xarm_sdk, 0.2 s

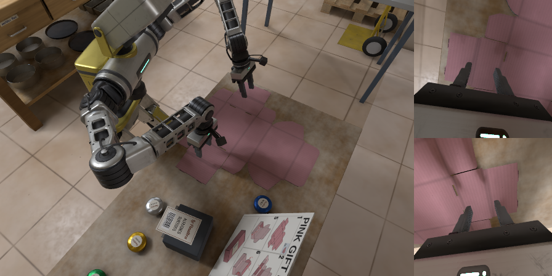R 387 -192 60, 0 0 -100, -30 -95 0, 50. L 484 124 62, 29 -10 -95, -30 -95 1, 50. Base. Camera 552 -661 846, -17 54 -82, 96 27 -2
right.set_servo_cartesian([387.0, -191.7, 59.6, 180.0, -0.1, -17.5])
right.set_gripper_position(385)
left.set_servo_cartesian([483.7, 123.5, 62.4, 179.5, -18.1, -17.3])
left.set_gripper_position(387)
base.move(0.0, 0.0, 0.0)

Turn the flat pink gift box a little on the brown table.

right.set_servo_cartesian([387.2, -191.2, 59.6, 180.0, -0.2, -17.5])
left.set_servo_cartesian([483.4, 123.5, 62.0, 179.5, -18.1, -17.4])
